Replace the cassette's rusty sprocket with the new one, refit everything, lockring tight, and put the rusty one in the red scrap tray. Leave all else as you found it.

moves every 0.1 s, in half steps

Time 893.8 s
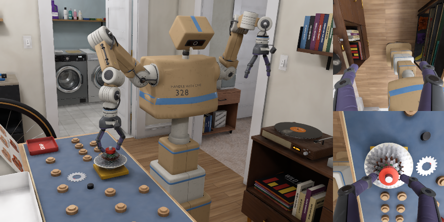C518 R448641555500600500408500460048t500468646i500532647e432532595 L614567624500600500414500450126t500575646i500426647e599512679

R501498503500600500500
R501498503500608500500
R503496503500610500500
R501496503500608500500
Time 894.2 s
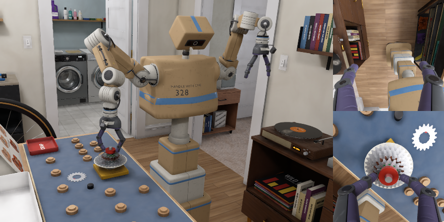C518 R448641555500600500406500533048t500468646i500532647e428535596 L614567624500600500414500450126t500575646i500426647e599512679

R501496503500608500500
R501496503500608500500
R501496503500608500500
R502498501500610500500
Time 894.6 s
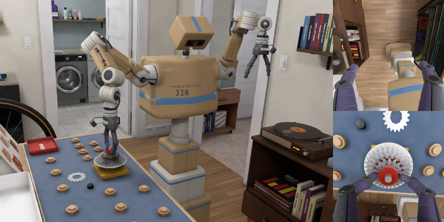C518 R448641555501600500456500590048t500468646i500532647e425538596 L614567624500600500414500450126t500575646i500426647e599512679

R501498503500606500500
R501496503500608500500
R501496503500610500500
R501496503500608500500
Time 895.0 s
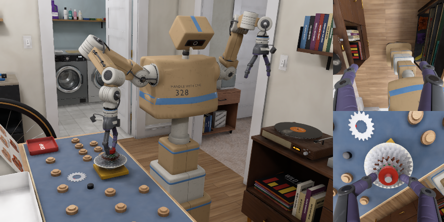C518 R448641555500600499532500595048t500468646i500532647e422542596 L614567624500600500414500450126t500575646i500426647e599512679

R501498503502608501500
R501496503500610500500
R501498503500608500500
R498496504500610500500
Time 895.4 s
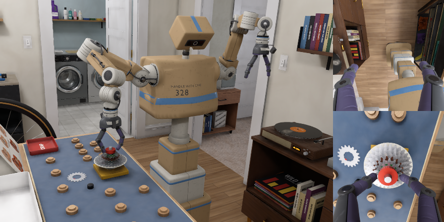C518 R448641555500600500589500545048t500468646i500532647e420545595 L614567624500600500414500450126t500575646i500426647e599512679

R498496504500598500500e497508497
R499496502500584500500
R501498503500556500500
R500498504500528500500
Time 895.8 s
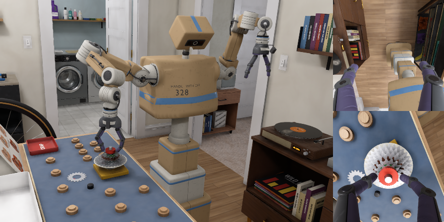C518 R448641555500600500599500488048t500468646i500532647e419547595 L614567624500600500414500450126t500575646i500426647e599512679

R500496504
hold
hold
Rt500505500i500495500
hold
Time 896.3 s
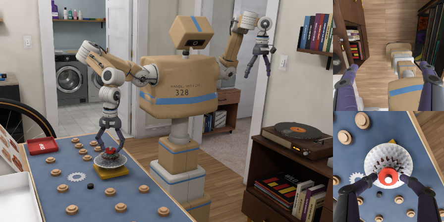C518 R448641555500600500599500485044t500470646i500530647e419547595 L614567624500600500414500450126t500575646i500426647e599512679

Rt500505500i500495500
Rt500505500i500495500
Rt500502500i500495500
Rt500501500i500499500
Rt500505498i500493498
Rt500509497i500487496
Rt500512497i500483495
Rt500511497
R501496503500486500500t500512497
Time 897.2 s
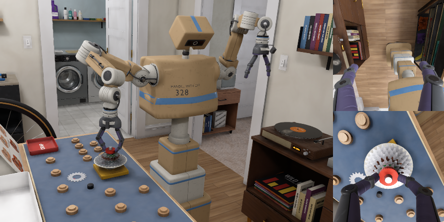C518 R448641555500600500599500485035t500474646i500525646e419547595 L614567624500600500414500450126t500575646i500426647e599512679

R501496503500460500500
R501496503500432500500
R503496503500408500500
R503496503500394500500
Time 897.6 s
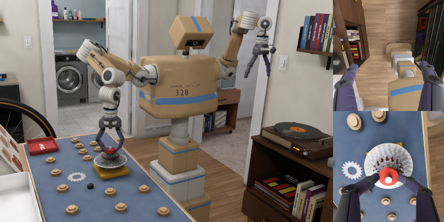C518 R448641555500600500596500528034t500474646i500525646e420546595 L614567624500600500414500450126t500575646i500426647e599512679

R503496503498390499500
R502496505498390499500
R502496505500390500500
R502496505500392500500
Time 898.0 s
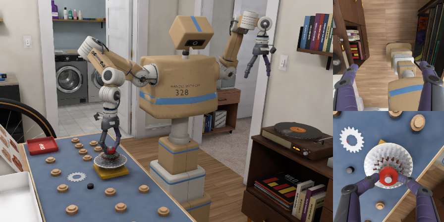C518 R448641555500600500548500588034t500474646i500525646e422542595 L614567624500600500414500450126t500575646i500426647e599512679

R502496505500390500500
R502496505500388500500
R502496505500388500500e519480498
R502496505500388500500
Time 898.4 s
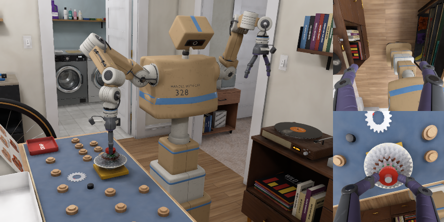C518 R448641555500600500472500596034t500474646i500525646e425539595 L614567624500600500414500450126t500575646i500426647e599512679

R502496505500388500500
R500496504500388500500
R500496504500390500500
R500496504500398500500
